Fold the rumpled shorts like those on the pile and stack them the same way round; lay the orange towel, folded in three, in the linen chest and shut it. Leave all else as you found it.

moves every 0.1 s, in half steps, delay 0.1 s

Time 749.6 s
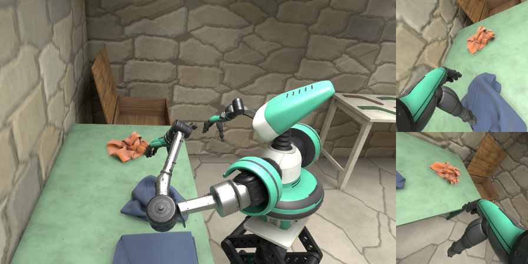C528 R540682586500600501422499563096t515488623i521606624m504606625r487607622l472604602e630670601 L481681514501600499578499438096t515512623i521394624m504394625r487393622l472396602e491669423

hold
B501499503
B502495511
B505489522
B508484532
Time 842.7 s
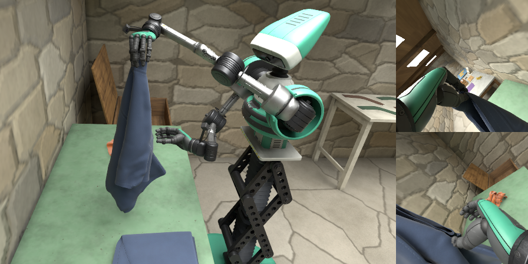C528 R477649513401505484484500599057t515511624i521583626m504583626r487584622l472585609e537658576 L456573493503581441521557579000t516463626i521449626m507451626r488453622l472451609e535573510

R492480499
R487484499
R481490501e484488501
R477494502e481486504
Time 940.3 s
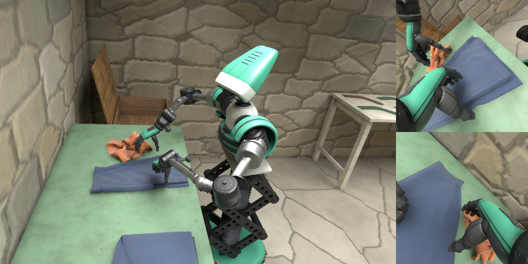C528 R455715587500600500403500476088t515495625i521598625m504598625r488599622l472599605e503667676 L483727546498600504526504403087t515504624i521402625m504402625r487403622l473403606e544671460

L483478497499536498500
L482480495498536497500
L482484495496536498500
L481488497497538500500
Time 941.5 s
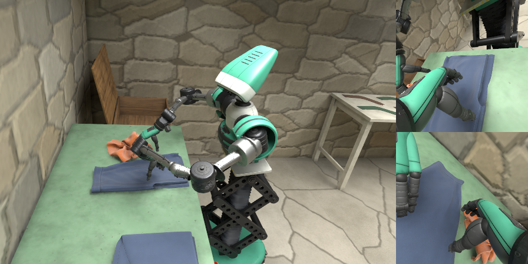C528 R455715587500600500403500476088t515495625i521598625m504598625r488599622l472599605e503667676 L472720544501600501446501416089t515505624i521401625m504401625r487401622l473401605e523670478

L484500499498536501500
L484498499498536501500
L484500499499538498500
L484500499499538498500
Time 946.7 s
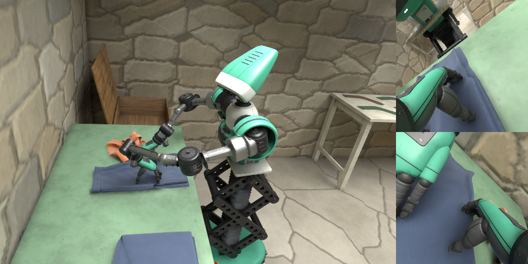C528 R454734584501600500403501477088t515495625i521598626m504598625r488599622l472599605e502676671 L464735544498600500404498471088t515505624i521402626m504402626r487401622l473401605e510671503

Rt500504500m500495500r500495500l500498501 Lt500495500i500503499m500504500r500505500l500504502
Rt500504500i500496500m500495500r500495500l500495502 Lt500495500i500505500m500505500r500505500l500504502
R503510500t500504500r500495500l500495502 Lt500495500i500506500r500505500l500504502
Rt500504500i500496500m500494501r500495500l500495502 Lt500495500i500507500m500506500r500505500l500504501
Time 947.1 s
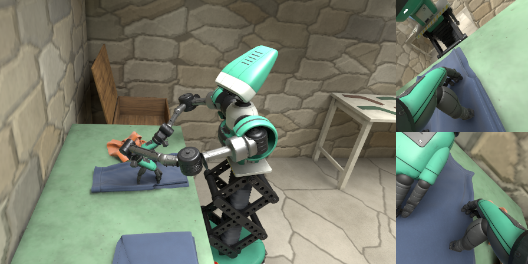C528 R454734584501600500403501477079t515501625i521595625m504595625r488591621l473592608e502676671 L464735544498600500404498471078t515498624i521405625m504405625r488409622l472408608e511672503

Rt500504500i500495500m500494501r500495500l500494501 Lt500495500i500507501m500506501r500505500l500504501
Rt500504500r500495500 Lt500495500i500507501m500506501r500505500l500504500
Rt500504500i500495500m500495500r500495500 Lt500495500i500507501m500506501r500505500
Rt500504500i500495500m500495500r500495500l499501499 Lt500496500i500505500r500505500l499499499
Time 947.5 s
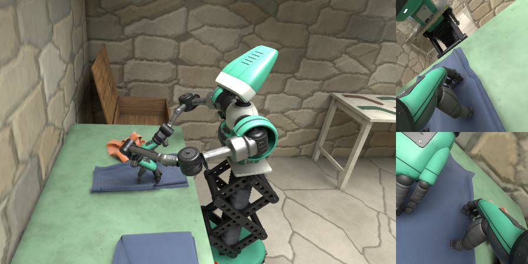C528 R454734584501600500403501477073t515505625i521592625m504593625r488586621l474583611e502676671 L464735544498600500404498471068t515493624i521410626m504409625r488415622l474417611e511672503

Rt500504500i500495500m500495500r500495500l499503498 Lt500496500m500505500r500505500
R501510502t500504500i500494500m500495501r500495500l499503498 Lt500496500i500504500m500505500r500505500l499497498
Rt500504500i500494500m500495501r500495500l499507498 Lt500496500i500505500m500505500r500505500l499497498
Rt500504500i500494500m500495501r500495500l499508498 Lt500496500i500506500m500505500r500505500l499492498
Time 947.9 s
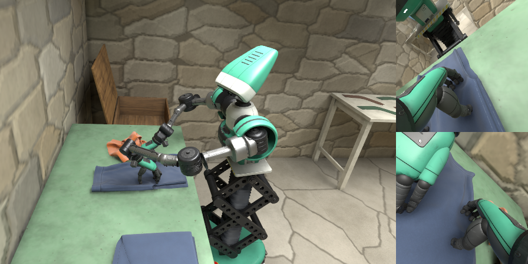C528 R454734584501600500403501477066t515508624i521587625m504591625r488580621l474583611e502676671 L464735544498600500404498471062t515489624i521412625m504412625r488421622l473418611e511672503

Rt500504500i500494500m500495500r500495500 Lt500496500r500505500
Rt500505500i500494500m500495500r500495500 Lt500496500i500506500m500505500r500505500
Ri500494500m500495500r500495500 L496510498t500496500i500506500m500505501r500505500
Rt500505500m500495501r500495500 Lt500496500r500505500
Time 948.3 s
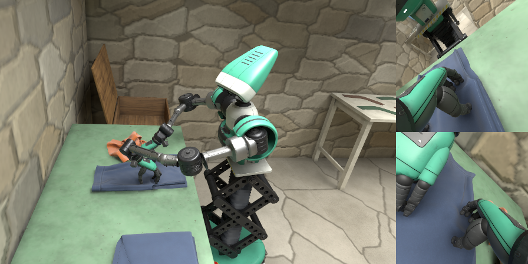C528 R454734584501600500403501477060t515511625i521584625m504588625r488575622l473590609e502676671 L464735544498600499404498471056t515486624i521414625m504415625r488427622l472410609e511672503

Ri500494500m500495501r499495500 L499508498t500496500i500506501m500505501r500505500
R503512500t500504500m500495501r499495500 Lr500505500
Rt500504500i500495500m500495500r500495500 L496508498t500497500i500505500m500505500r500505500
R504510502t500504500i500495500m500495500r500495500 Lt500496500m500505500r500505500
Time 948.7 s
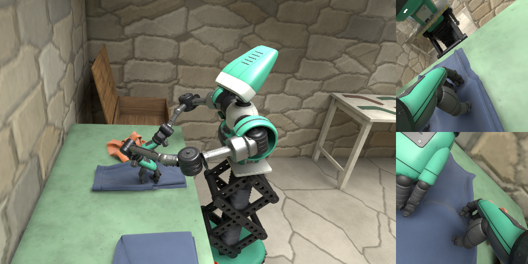C528 R454734584501600500403501477053t515514625i521581625m504584625r487569622l472590609e502676671 L464735544498600500404498471050t515482624i521418626m504418625r488432622l472410609e511672503

Rt500504500i500495500m500495500r500495500 Li500504500m500505500r500506500
Rt500504500i500495500m500495500r500495500 Lt500496500i500505500m500505500r500506500
Rt500504500i500495500m500495500r500495500 Lt500496500i500505500m500505500r500506500
Rt500505500i500495500r500495500 Lt500496500i500505500m500505500r500506500
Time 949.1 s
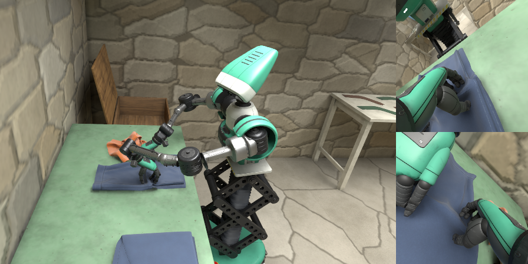C528 R454734584501600500403501477047t515517625i521578625m504580625r487563622l472590609e502676671 L464735544498600499404498471043t515479625i521421625m504422625r488439622l472410609e510672503

Ri500495500m500496501r500495500 Lt500496500i500505500m500505500r500506499
Rt500505500i500495500m500496501r500495500 Lt500495500i500505500m500505500r500506499
Rt500505500i500495500m500496501r500494500 Lt500495500i500505500m500505500r500506499
Rt500505500i500494500m500495500r500494500 Lt500495500i500505500m500505500r500505500
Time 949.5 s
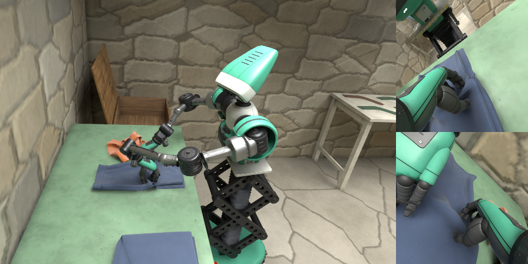C528 R454734584501600500403501477040t515521625i521575626m504576625r488557622l472590609e502676671 L464735544498600499404498471034t515475625i521425625m504427625r488445622l472410609e511672503

Rt500506500i500494500m500495500r500494500 Lt500494500i500505500m500505500r500505500
Rt500506500i500494500m500495500r500494499 Lt500494499i500505500m500505500r500505500
Rt500506499i500493499m500495500r500494499 Lt500494499i500505500m500505500r500505500
Rt500507499i500493499m500495500 L498508497t500493499i500505500m500505500
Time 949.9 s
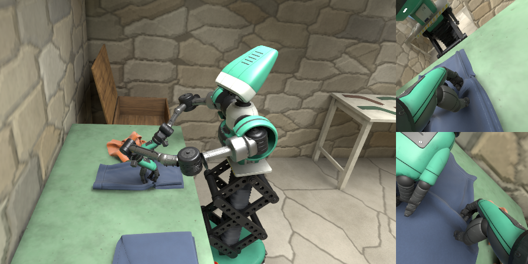C528 R454734584502600500403502477030t515525625i521570626m504570625r487551622l472590609e502676671 L464735544498600499404497471026t514471625i521430626m504432625r487450622l472410609e511671503

Ri500493499m500495500 Li500506500m500505500
Rm500495500 Li500506500m500505500
Rt500505500m500495500 Lt501494500i500506500m500505500
Ri499495500m500495500 L498508497i500507500m500506500
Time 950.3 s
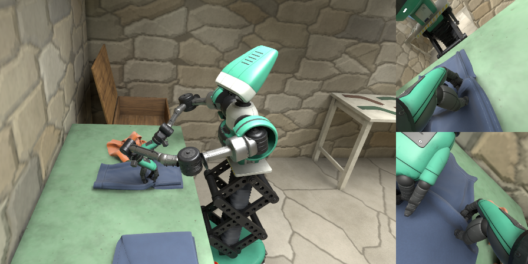C528 R454734584502600500403502477022t515528625i522565625m504565625r487548622l472590609e502676671 L464735544497600499404497471019t514469625i521434626m504436626r487452623l472410609e511671503

Rt500506500m500495500 Lt501499499i500507499m500506499
Rt500507499i500494500m500495500 Li500508499m500507499
R501510502t500506499i500497499m500495500 Li500508499m500507499
Rt500503499i500498499m500494500
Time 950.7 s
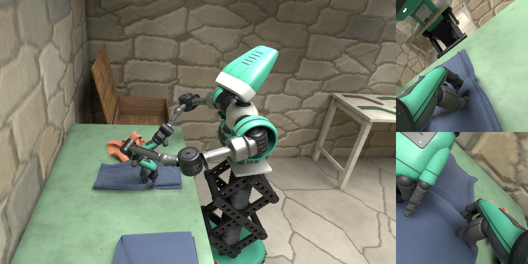C528 R454734584502600500403502477017t515531625i521564626m504561626r487548621l472590609e502676671 L464735544497600499404497471015t514470625i521440626m504441626r487452622l472410609e511671503

Rt500502499m500494499 Lt501498500i500507500m500506500
Rt500504499m500498499r500504500 Lt501498500i500503500m500506500
Rt501518494i500491497m501496497r500507500 Li500502499m500506499
Rt503532487i499484495m501492496l500499500 Lm500507499
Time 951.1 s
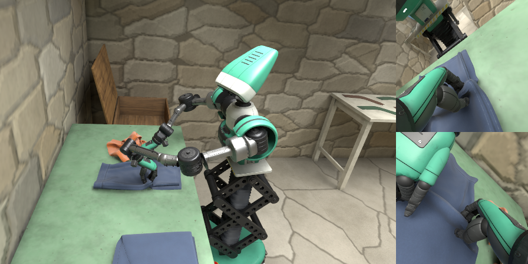C528 R454734584502600500403502477015t515531625i521563625m503559626r487549621l472590609e502676671 L464735544497600499404497471012t514472625i521445627m504446626r487452622l472410609e511671503

Rt505540480i499479492m501489495l500498501 Lt501489497i499508498m500504498
Rt504534482 Lt503474491i499515494m501506496l500501500
R500510503502502499500l501498501 Lt505462483i498522490m501509494
Lt505461481i498522489m501510494l500502501
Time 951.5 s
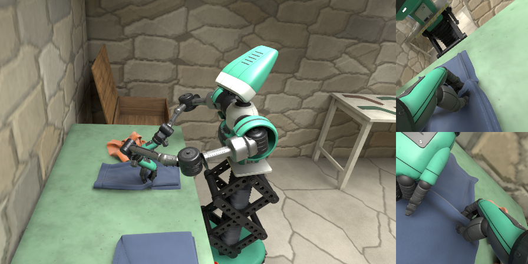C528 R455734584502600500403502477004t517541622i521560625m504559625r487555622l472589609e502676671 L464735544497600499404497471005t515468624i521448625m504449625r487453622l472411609e511671503

Rl501500500 Ll500503501
L499508498m501509495
Lm501510495l501501500
Li497523489
Rr500499500 Lt505463482
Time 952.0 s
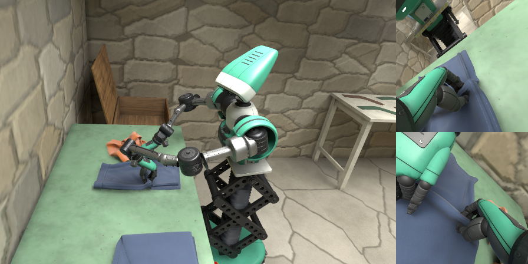C528 R455734584502600500403502478003t517541622i521560625m504559625r487555622l472588610e502676671 L464735544497600499404497471003t515467624i522448626m505449625r487452622l473413610e511671503

Ll500501500
Lt505462481
Li497523489m500511495
hold
R500502503 L499502498
R500492503 L499492498i497524488m501511494
R498478501 L499476498t505461481
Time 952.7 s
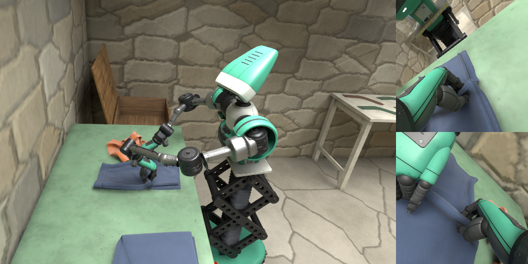C528 R455734584502600501403502478003t517541622i521560625m504559625r487555622l472588610e502676671 L464734544497600499404497471003t515466624i521448626m504449625r487452622l473414610e511671503

R500460500i499481492 L499458498m501512494
R501448502m501488495 L502448499
R501446502 L502446499
R500446500 L499446498t505461480i497525488m504512494e498472490
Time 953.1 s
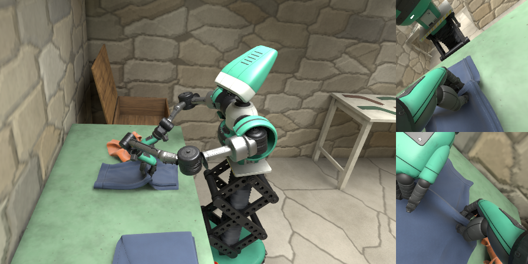C528 R455725584503600501402503478003t518541623i523559625m505558626r487555622l472588610e502674672 L464726544497600499404497471003t515466624i522448626m501450626r487452623l473414610e510669501

R500446500 L499446498e496464491
R500448500 L500448500e497464492
R500448500 L500446500t505460480e498466494
R502454499 L502452499m504513494e498466494
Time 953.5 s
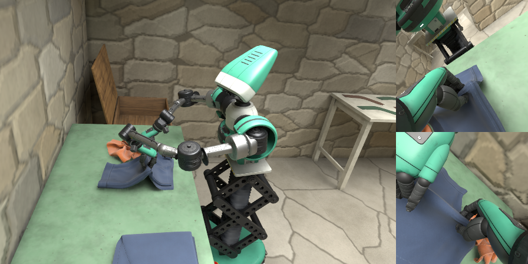C528 R455714584503600501402503478003t518541623i524559625m505558626r487554622l472588610e501670672 L463714544497600499404497471003t515467624i521448626m502450626r487452623l473414610e510662499

R500464500 L502462499e498470494
R500478500 L500478500i497526487m504513493e499482498
R500490500 Lt505459479
L500498500
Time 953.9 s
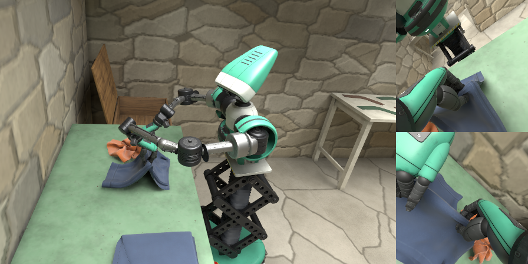C528 R454707584503600501402503478003t518541623i524559625m505558626r487554622l472588610e499667672 L463707544497600499404497471002t515467625i521449626m502450626r487452623l473414610e509656498

hold
hold
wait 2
R503486500 L500486500
R503470500500498500500 L500470500e499476498
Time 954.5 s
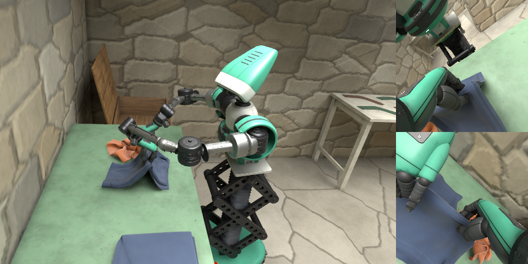C528 R455706584503600501402503478003t518541623i524559625m505558626r487554622l472588610e499667672 L463706544497600499404497471002t515467625i522449626m502450626r487452623l473414610e509656498

R503452500 L500452500e499462498
R503440500 L500440500e500460500
R503434500 L501436502e501456502
R503436500 L503436500500498500500e501456502
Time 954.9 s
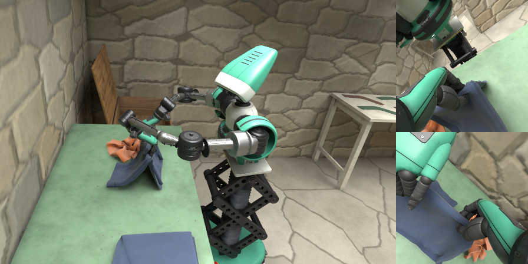C528 R455696584503600500403503477003t518541623i524559625m505558626r487554622l472588610e498664671 L463696544497600499404497471002t515467625i522449626m502450626r487452623l473414610e509649498

R500436500502496499500 L502436499500496500500e503464500
R498436497502492499500 L503434498500494500500e503472498
R497436495500490500500r500499500e490472492 L507436500502492499500e505474497
R497436495500490500500e493472493 L510438498500490500500
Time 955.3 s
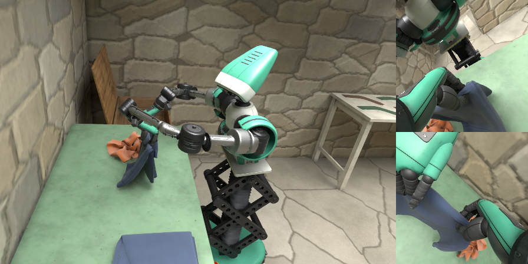C528 R455681584503600501404503473003t518541623i524559625m505558626r487554622l472588610e496657669 L464681544497600499406497467002t515467625i522449626m502450626r487452623l473414610e510640497

R495440493500488500500e492476489 L515442497500486500500
R495450489500484500500e492482489 L518450497500482500500
R492466486500478500500 L518464495500478500500
R491476484498474501500 L518476495500476500500
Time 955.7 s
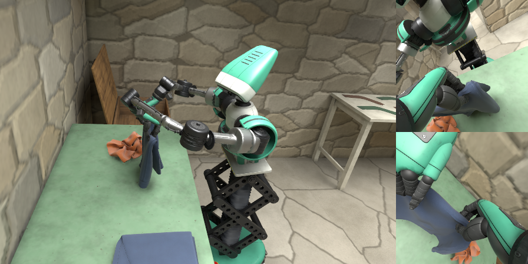C528 R454671582503600501407503463003t518541623i524559625m505558626r488554622l472588610e494654668 L467671543497600499410497457002t515467625i522449626m502450626r487452623l473414610e512636494

R492482481498474501500 L521482495502474499500
R492484479500474500500 L522484497502474499500
R492486474500474500500 L525486494500474500500
R492488471500474500500 L525486494500474500500
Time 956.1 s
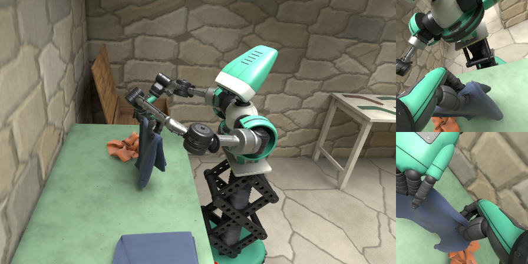C528 R451667577502600502418503444003t519541623i524559625m505558626r488554622l472588610e492653664 L472667542498600498421497439002t515467625i522449626m502450626r487452623l473414610e517635485

R491488470500474500500 L527488493500474500500
R493488469500474500500 L527490493500474500500
R494490467498474501500 L527490493502472499500
R494492467498474501500 L525492494502472499500
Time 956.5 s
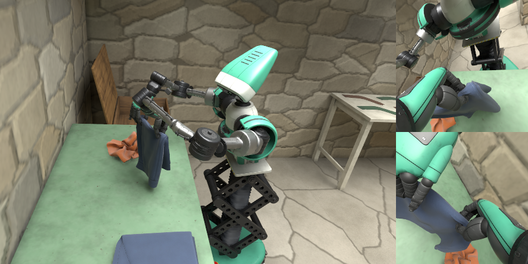C528 R450665571502600503429503430003t519541623i524559625m505557626r488554622l472588610e490653660 L477665541498600498433497426002t514467625i522449626m502450626r487452623l473414610e521635478

R496494466500474500500 L524494493500474500500
R498494465500474500500t501531483 L521494492500474500500
R500496466499474498500 L520494491500474500500
R501496467497476500500 L519496492500474500500
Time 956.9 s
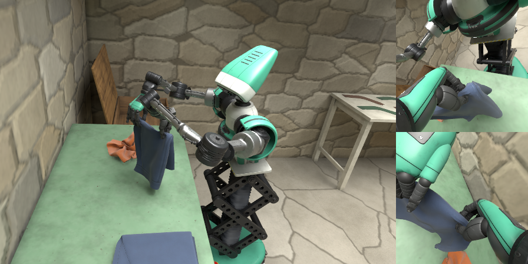C528 R449664563502600503444503417002t519541623i524559625m505557626r488554622l472588610e488653653 L482664539499600497449497414002t514467625i522449626m502450626r487452623l473414610e527635471

R503498466498474501500 L517498493500474500500
R505498465500474500500 L517498493503474500500
R505498462500474500500e491492467 L517496493503474500500
R504496461498474501500 L516496491500474500500e533494477
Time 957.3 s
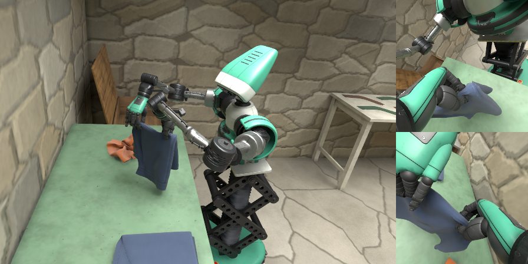C528 R449664556502600503461503408002t520541623i524559625m505557626r488554622l472588610e486653646 L485664538499600498467498406002t514467624i522449626m502450626r487452623l473414610e534636465

R504498461498474501500 L514498492500474500500
R507496461500474500500 L515498494500474500500
R507498458500474500500 L516498491500474500500
R506498457500474500500 L513498491500474500500
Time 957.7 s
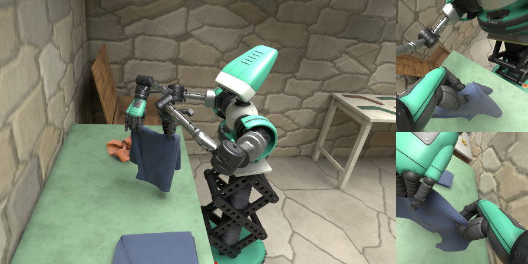C528 R450664547501600503480503402002t520541623i524559625m505557625r488554622l472588610e485651638 L489664536500600497486497401002t513467624i522449626m502450626r487452623l473414610e541635460

R508498455500474500500 L513498491500474500500
R508498453498474501500 L513498491500474500500
R508498453498474501500 L513498491500474500500
R510498451500474500500 L511498492500472500500
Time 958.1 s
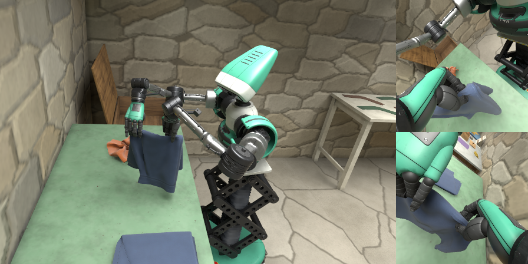C528 R451664537500600503500503400002t520541623i524559625m505557625r488554622l472588609e484650627 L491664534500600497506497400002t513467624i522449626m502450626r487452623l473414610e547636457

R510498451500476500500 L511498492500472500500
R510498451498476501500 L510498490500474500500
R508498460498480501500 L508498494500480500500
R507498471500486500500 L505498497500486500500
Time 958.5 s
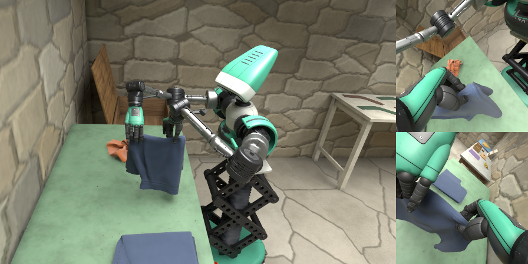C528 R453664525500600503520503402002t520541623i524559625m505556625r488554622l472588609e487647612 L494664532501600497526497404002t513467624i522449626m502450626r487452623l473414610e555637453

R502498486500492500500 L503498498
hold
R501498502
hold
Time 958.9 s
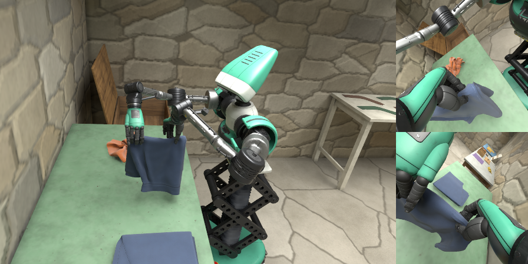C528 R454664523500600503523503403002t520541623i524559625m505556625r488554622l472588609e488646609 L494664531501600498529497404002t513467624i522449626m502450626r487452623l473414610e556637453

hold
hold
hold
hold
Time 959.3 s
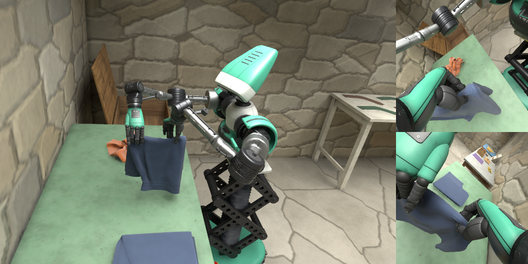C528 R454664523500600503523503403002t520541623i524559625m505556625r488554622l472588609e488646609 L494664531501600498529497404002t513467624i522449626m502450626r487452623l473414610e556637453

L501498502500498500500
hold
hold
L500498500
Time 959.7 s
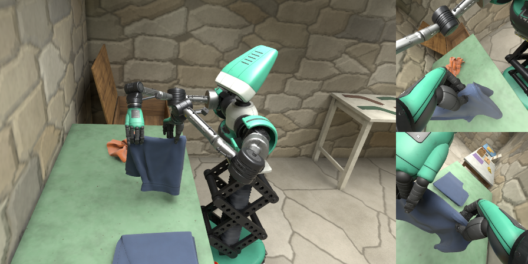C528 R454664523500600503523503403002t520541623i524559625m505556625r488554622l472588609e488646609 L494664531501600498530497405002t513467624i522449626m502450626r487452623l473414610e556637453

hold
B500503500
B500508500
B500514500
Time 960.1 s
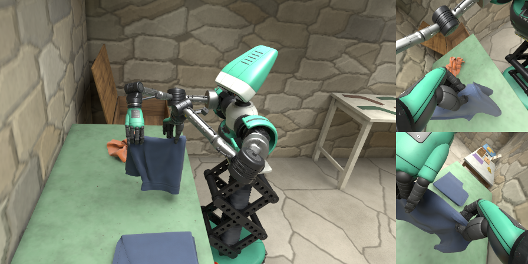C528 R454664523500600502523502403002t520541623i524559625m505556625r488554622l472588609e488646609 L494664531501600497530497405002t513467624i522449626m502450626r487452623l473414610e556637453

B500520500
B500525500
B500530501
B499535501
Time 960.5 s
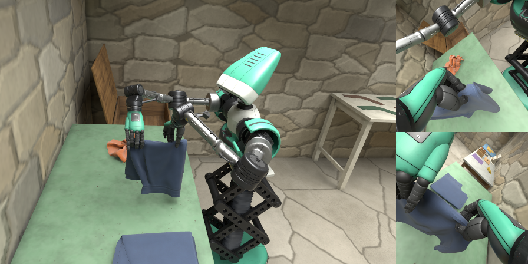C528 R456664514500600503523502403002t520541623i524559625m505556625r488554622l472588609e489646601 L496664522501600497530497405002t513467624i522449626m502450626r487452623l473414610e557637445

B499539500
B500543500
B500547501
B499551501
